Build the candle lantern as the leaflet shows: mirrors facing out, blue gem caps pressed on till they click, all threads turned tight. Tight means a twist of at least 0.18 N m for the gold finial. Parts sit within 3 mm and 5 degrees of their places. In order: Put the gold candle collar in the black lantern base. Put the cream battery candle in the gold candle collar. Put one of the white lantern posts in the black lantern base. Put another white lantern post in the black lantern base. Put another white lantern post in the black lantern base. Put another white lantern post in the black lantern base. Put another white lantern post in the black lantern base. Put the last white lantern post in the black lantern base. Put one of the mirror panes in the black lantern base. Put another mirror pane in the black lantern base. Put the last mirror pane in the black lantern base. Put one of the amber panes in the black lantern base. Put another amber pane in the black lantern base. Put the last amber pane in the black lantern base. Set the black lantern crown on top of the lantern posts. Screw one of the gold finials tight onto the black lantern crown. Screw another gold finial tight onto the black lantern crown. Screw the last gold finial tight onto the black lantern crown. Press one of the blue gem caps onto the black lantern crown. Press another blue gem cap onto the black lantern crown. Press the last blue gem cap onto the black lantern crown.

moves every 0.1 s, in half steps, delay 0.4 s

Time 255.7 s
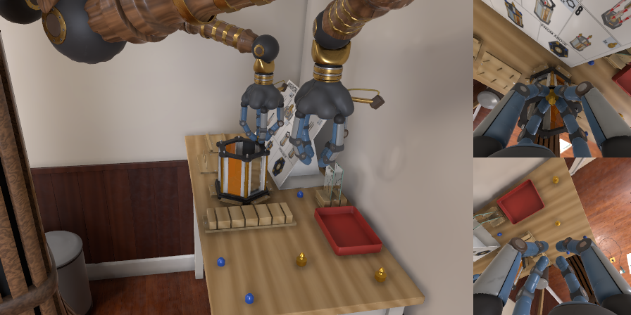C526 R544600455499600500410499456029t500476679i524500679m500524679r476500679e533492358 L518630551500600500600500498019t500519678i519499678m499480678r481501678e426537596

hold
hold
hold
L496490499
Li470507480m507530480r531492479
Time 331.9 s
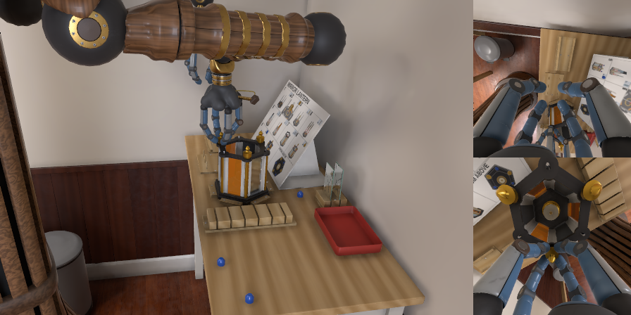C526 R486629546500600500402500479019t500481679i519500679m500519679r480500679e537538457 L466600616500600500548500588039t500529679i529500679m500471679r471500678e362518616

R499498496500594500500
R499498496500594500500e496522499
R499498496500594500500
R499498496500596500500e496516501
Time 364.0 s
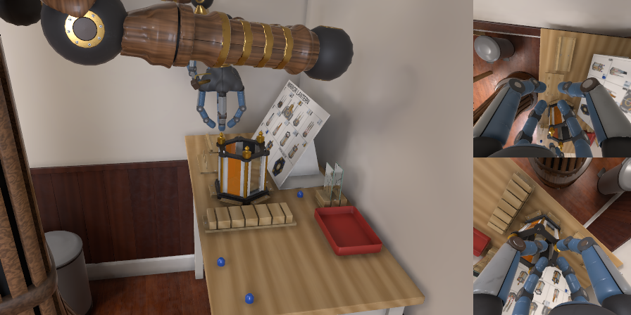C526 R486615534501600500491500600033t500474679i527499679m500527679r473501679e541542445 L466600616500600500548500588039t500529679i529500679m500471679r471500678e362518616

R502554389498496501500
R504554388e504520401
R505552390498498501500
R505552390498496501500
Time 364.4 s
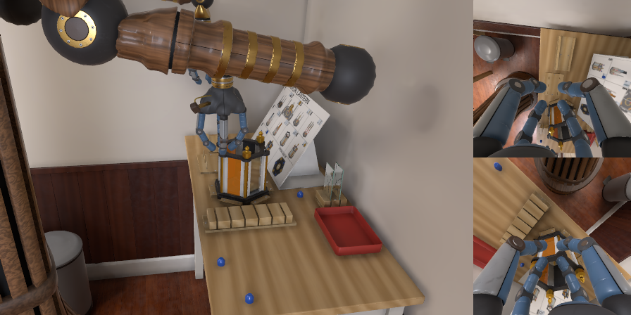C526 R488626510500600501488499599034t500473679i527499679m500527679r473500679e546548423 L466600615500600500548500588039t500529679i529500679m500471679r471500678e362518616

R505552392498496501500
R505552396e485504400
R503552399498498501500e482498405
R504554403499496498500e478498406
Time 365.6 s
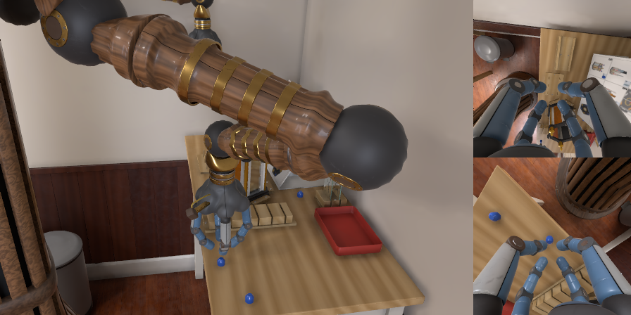C526 R490662448500600500482500598034t500473679i527499679m500527679r473500679e535554361 L466600615500600500548500588039t500529679i529500679m500471679r471500678e362518616

hold
hold
hold
hold
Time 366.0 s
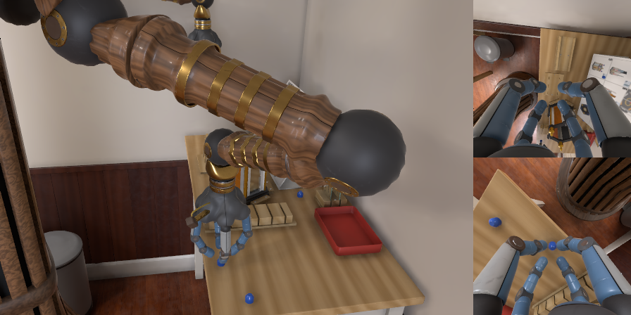C526 R490663447500600500482500598034t500473679i527499679m500527679r473500679e534554361 L466600615500600500548500588039t500529679i529500679m500471679r471500678e362518616

R500500500
R500502500
R498502501
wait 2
R498512499
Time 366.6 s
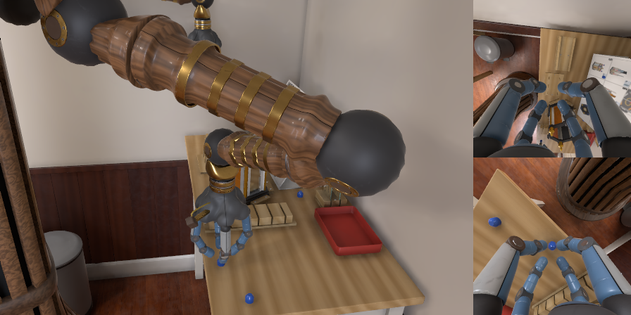C526 R490663447500600500482500598034t500473679i527499679m500527679r473500679e534554361 L466600615500600500548500588039t500529679i529500679m500471679r471500678e362518616

R498526499500498500500
R498530499
R498526499
R499514498
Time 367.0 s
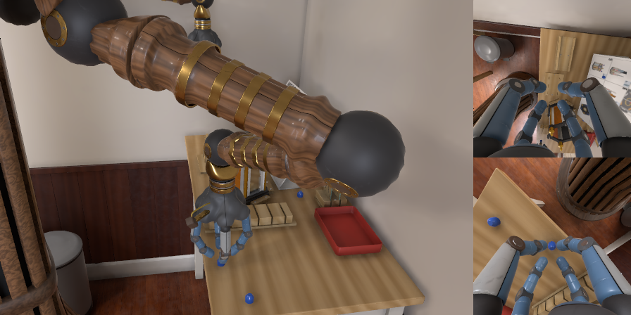C526 R490665447500600500482500598034t500473679i527499679m500527679r473500679e534555362 L466600615500600500548500588039t500529679i529500679m500471679r471500678e362518616

hold
hold
hold
Rt500504500i496501500m500494499r505500500
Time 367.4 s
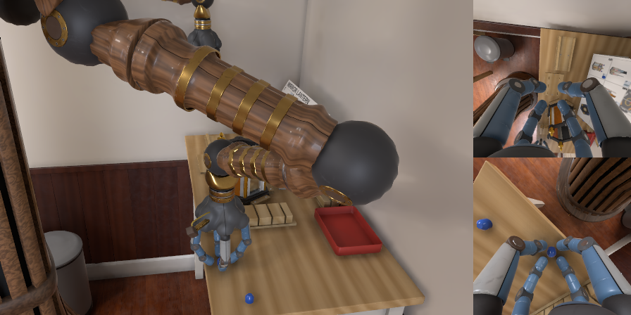C526 R490670447500600500481500598034t500473679i527499679m500526679r473500679e534559362 L466600615500600500548500588039t500529679i529500679m500471679r471500678e362518616

hold
Rt500504500i496500500m500494500r505500500
Rt500504500i495500500m500495500r505500500
Rt500504500m500495500r505500500
Rt500504500i495500500m500495500r505500500
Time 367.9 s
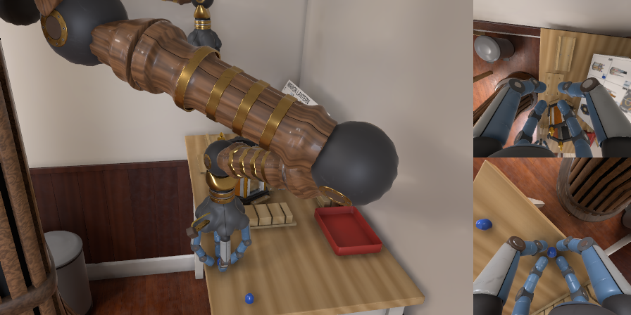C526 R490670447500600500482500598027t500476679i524500679m500523679r476500679e534559362 L466600615500600500548500588039t500529679i529500679m500471679r471500678e362518616

Rt500505500i495500500m500495500r506500500
Rt500499500i495500500m500499500r503500500
Rt500503498i496500497m500495497r505500497
Rt500509495i488500493m500486492r513500492
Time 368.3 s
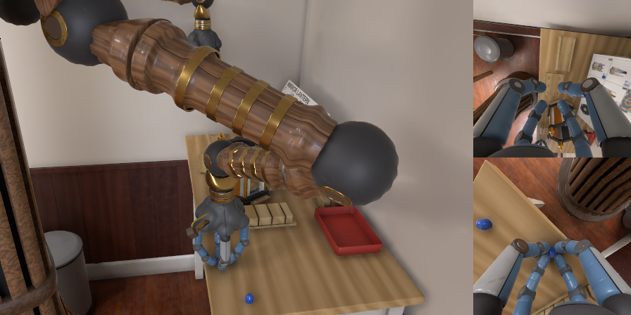C526 R490670447500600500482500598018t500480679i520500679m500518679r481500679e534559362 L466600615500600500548500588039t500529679i529500679m500471679r471500678e362518616

Rt500515492i481500488m500479487r521500487
Rt500515491i479500487m500478486r522500486
R498488501t500514492
R497470505m500479487
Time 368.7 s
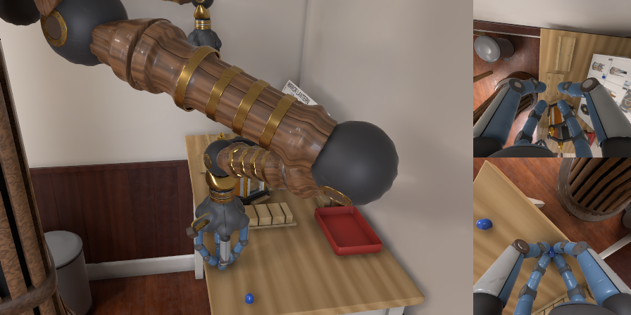C526 R490670447500600500482500598016t500481679i518500679m500516679r483500679e534559362 L466600615500600500548500588039t500529679i529500679m500471679r471500678e362518616

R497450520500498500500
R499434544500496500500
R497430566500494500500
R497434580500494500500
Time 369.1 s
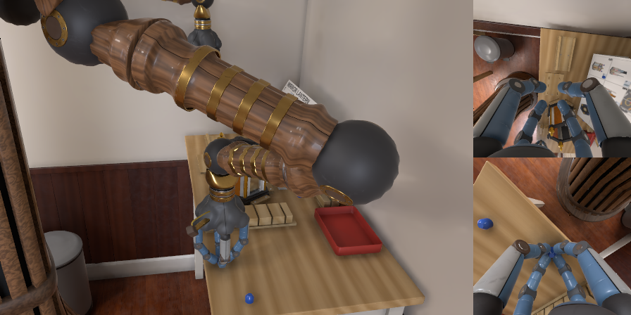C526 R490667448500600500482500598014t500482678i517500678m500515678r484500678e534557362 L466600615500600500548500588039t500529679i529500679m500471679r471500678e362518616

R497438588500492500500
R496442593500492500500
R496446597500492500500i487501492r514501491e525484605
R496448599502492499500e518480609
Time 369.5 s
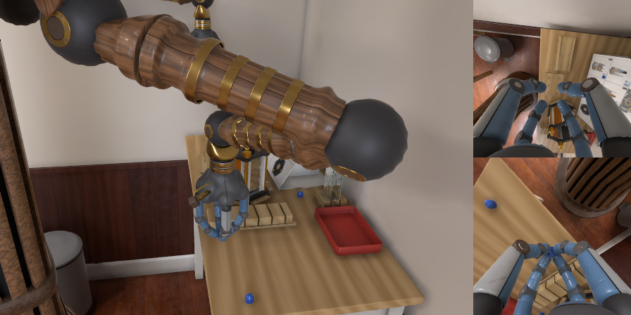C526 R490652461500600500478500598014t500482678i517500678m500515678r484500678e540553375 L466600615500600500548500588039t500529679i529500679m500471679r471500678e362518616

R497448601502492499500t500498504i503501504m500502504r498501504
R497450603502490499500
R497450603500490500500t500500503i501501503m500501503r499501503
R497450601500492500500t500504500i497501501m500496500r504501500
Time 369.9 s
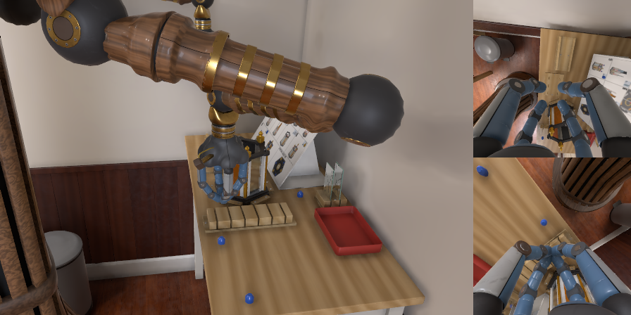C526 R489640483500600500472500596002t500488675i511499675m500509675r490499675e546549398 L466600615500600500548500588039t500529679i529500679m500471679r471500678e362518616

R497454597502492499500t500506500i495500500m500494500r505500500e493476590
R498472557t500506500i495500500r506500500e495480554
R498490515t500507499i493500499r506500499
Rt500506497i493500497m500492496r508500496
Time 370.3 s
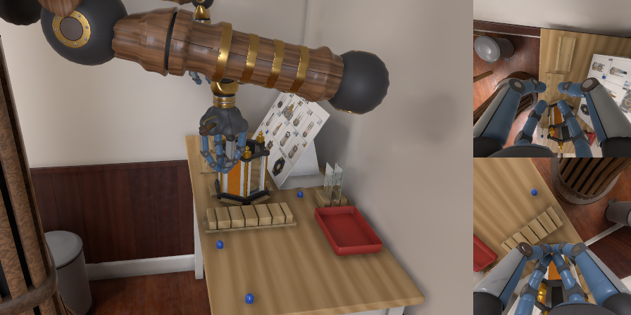C526 R489629506500600499465501594006t500487679i514500679m500512679r487500679e546545421 L466600616500600500548500588039t500529679i529500679m500471679r471500678e362518616

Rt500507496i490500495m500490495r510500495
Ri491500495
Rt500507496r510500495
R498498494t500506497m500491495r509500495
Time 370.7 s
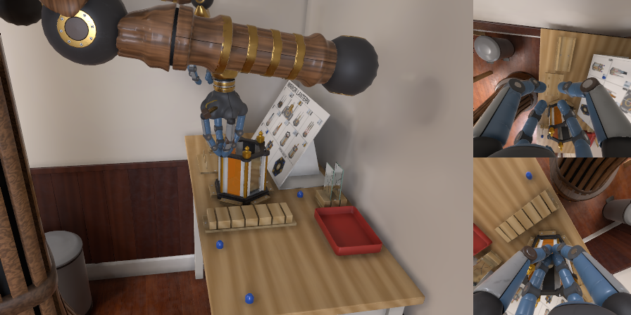C526 R489625514500600500463501593002t500489681i512500681m500511682r489500681e546542428 L466600616500600500548500588039t500529679i529500679m500471679r471500678e362518616

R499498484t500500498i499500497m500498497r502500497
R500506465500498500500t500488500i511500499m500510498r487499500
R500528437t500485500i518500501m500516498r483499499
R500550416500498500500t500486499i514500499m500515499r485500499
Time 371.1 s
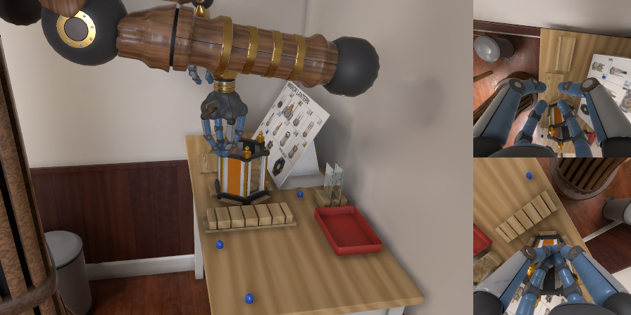C526 R489625514500600500463500593002t500489680i512500681m500511681r489500681e546543428 L466600616500600500548500588039t500529679i529500679m500471679r471500678e362518616

R499562404500496500500t500493499i508500500r492500499e501526420
R500566400500496500500i502500499e499522413
R500568400500496500500e494524410
R498568401e490524409
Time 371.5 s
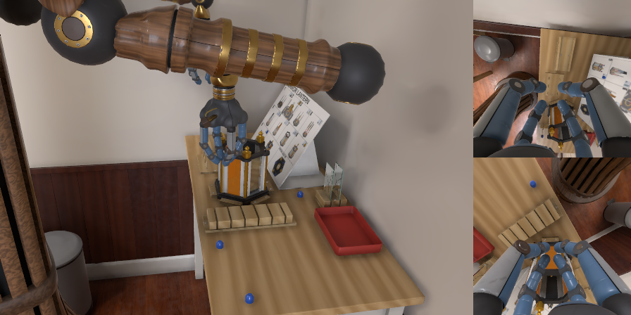C526 R489631502500600500462500592027t500476680i525500680m500523679r476499679e547546417 L466600616500600500548500588039t500529679i529500679m500471679r471500678e362518616

R498568401498498501500e486520412
R499568411498496501500
R499566434
R500558456
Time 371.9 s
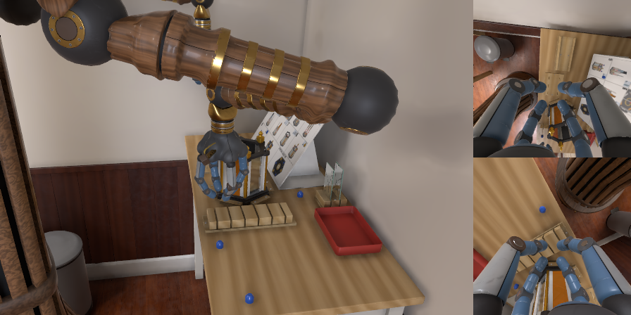C526 R489647480500600500459500591034t500473679i527500679m500527679r473500679e545551396 L466600615500600500548500588039t500529679i529500679m500471679r471500678e362518616

R500536479500500500500
R500514494
hold
hold
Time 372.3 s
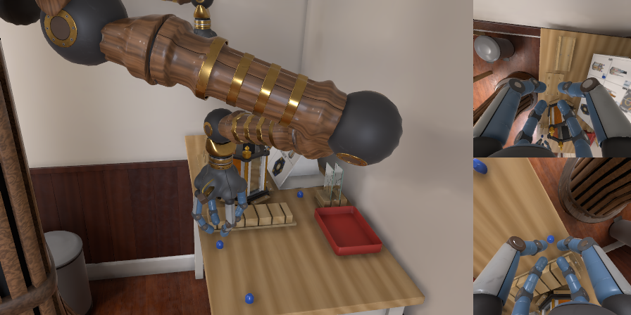C526 R488662465500600500457500591034t500473679i527500679m500527679r473500679e542556383 L466600615500600500548500588039t500529679i529500679m500471679r471500678e362518616

hold
R498512499
R498526499
R499530498
R499524498
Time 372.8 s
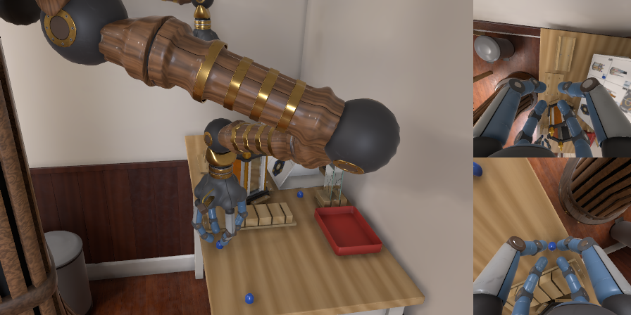C526 R489664464500600500457500590034t500473679i527500679m500527679r473500679e541557382 L466600615500600500548500588039t500529679i529500679m500471679r471500678e362518616

R499514498
hold
hold
Rt500503500i497500500m500497500r503500500
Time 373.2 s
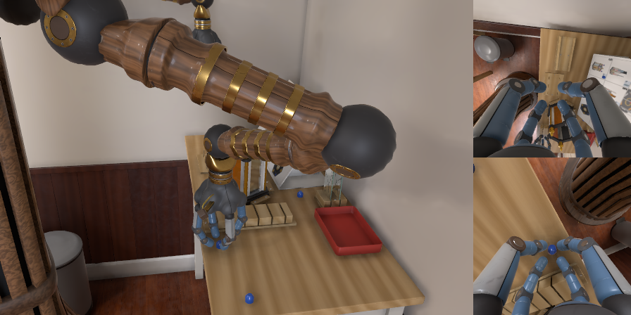C526 R488669464500600500457500590034t500473679i527500679m500527679r473500679e540561382 L466600615500600500548500588039t500529679i529500679m500471679r471500678e362518616

Rt500505500i495500500m500495500r505500500
R498498499t500505500i495500500
Rt500505500i495500500m500495500r505500500
Rt500505500i494500500m500495500r505500500
Rt500505500i494500500m500495500r505500500
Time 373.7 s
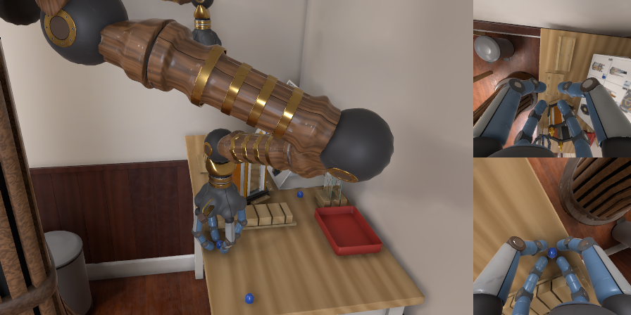C526 R489670464500600500457500590032t500475679i526500679m500526679r474500679e540561382 L466600615500600500548500588039t500529679i529500679m500471679r471500678e362518616

Rt500505500i494500500m500494500r506500500
Rt500501500i494500500m500499500r503500500
Rt500506496i491500495m500491495r508500495
Rt500511493i484500490m500483490r517500490
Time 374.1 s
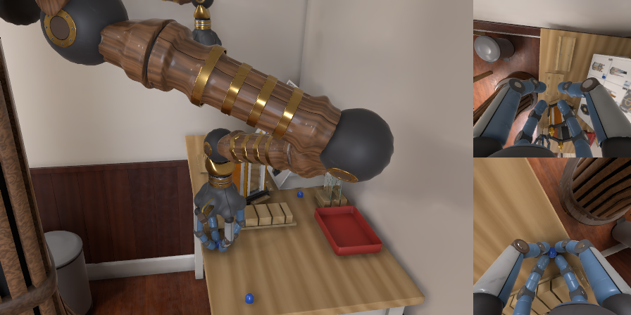C526 R488670464500600500457500591019t500481679i520500679m500520679r480500679e540561382 L466600615500600500548500588039t500529679i529500679m500471679r471500678e362518616

R502498499t500516490i477500484m500477485r523500485
R501480502i478500486m500478487
R498460509t500514492i479500487
R497440526
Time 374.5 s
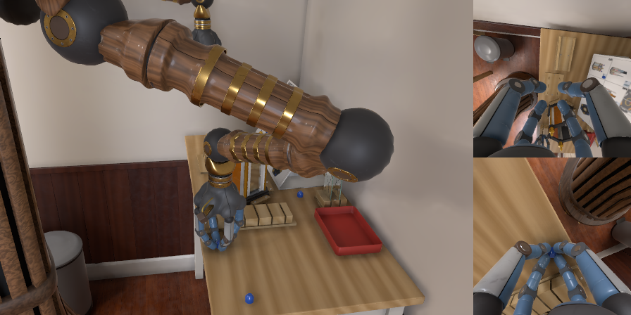C526 R488670464500600500457500591016t500483679i517500680m500518679r482499679e540561382 L466600615500600500548500588039t500529679i529500679m500471679r471500678e362518616

R497426547m500479487
R498424565e521470565
R498428578e520472580
R498432584e515476585
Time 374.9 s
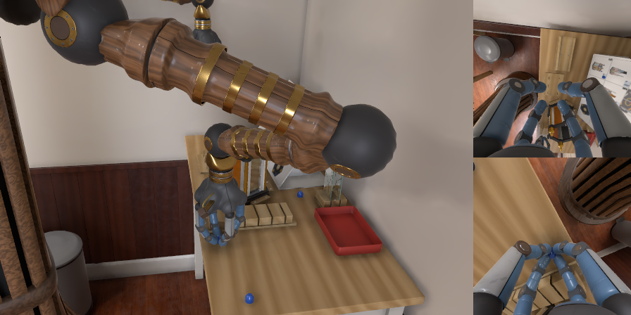C526 R489664466500600500458500591014t500484678i516500679m500517678r483499679e542557384 L466600615500600500548500588039t500529679i529500679m500471679r471500678e362518616

R499434588500502500500
R499438594
R499440594
R499440594
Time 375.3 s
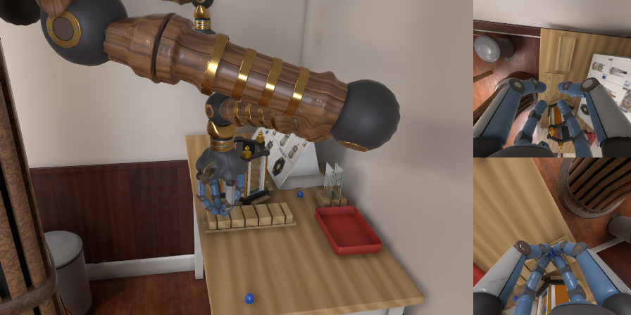C526 R488647481500600500458500591014t500484678i516500679m500517678r483499679e546551400 L466600616500600500548500588039t500529679i529500679m500471679r471500678e362518616

R499442596502502499500e495474587
R498446592e492472584
R498454586e487478577
R499478567e487490560
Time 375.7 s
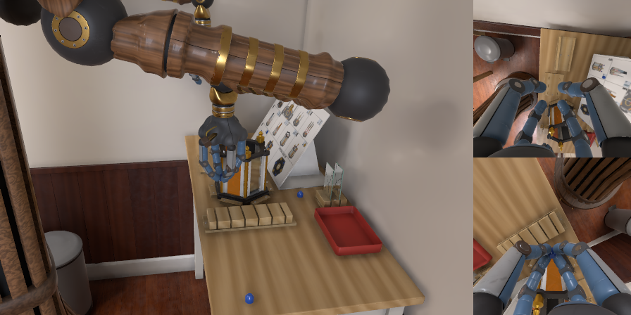C526 R489634502500600499458501591014t500484678i516500679m500517678r483499679e546547420 L466600616500600500548500588039t500529679i529500679m500471679r471500678e362518616

R500500544i479499487r522502487
R502510520
R501508504
R499504496
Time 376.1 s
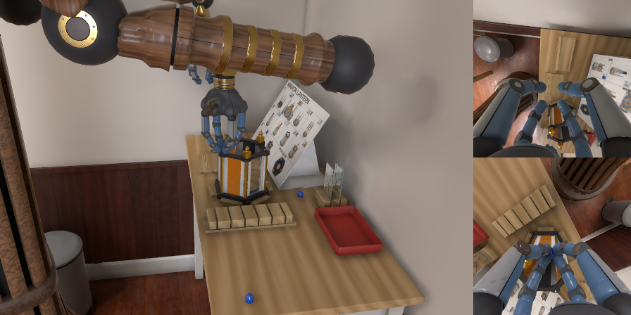C526 R489623523500600499459501591014t500484678i516500679m500517678r483499679e544542437 L466600616500600500548500588039t500529679i529500679m500471679r471500678e362518616

R499502496
hold
hold
hold
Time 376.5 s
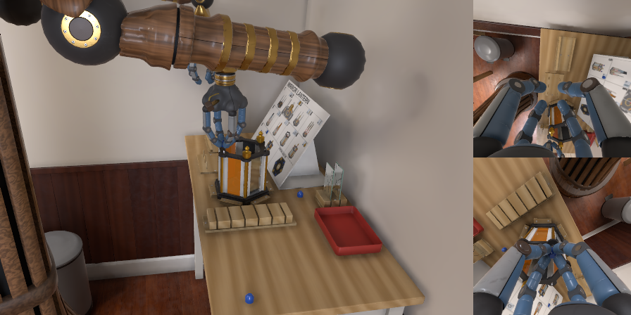C526 R489625528500600500459500591014t500484678i516500679m500517678r483500679e543543439 L466600615500600500548500588039t500529679i529500679m500471679r471500678e362518616

hold
R499498496
hold
R499498496
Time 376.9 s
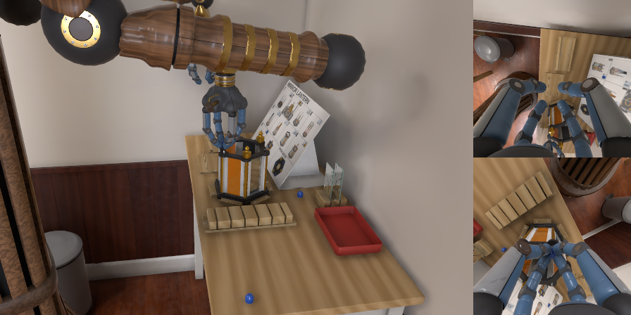C526 R489625528500600500459500591014t500484678i516500679m500517678r483500679e543543439 L466600616500600500548500588039t500529679i529500679m500471679r471500678e362518616

R498498494
hold
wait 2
R501500498500502500500
R501504498500504500500
